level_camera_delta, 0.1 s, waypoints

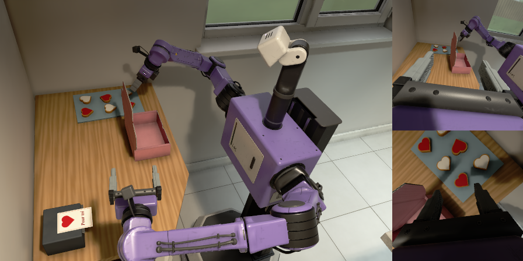R -172 817 1138, -49 87 9, 24 4 97, 66. L -91 657 516, -18 7 98, 98 0 18, 94. Base. Camera 971, 7 68 73, 99 -11 0

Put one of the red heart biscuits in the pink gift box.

R492532504501506491500 L500500499 B500500500
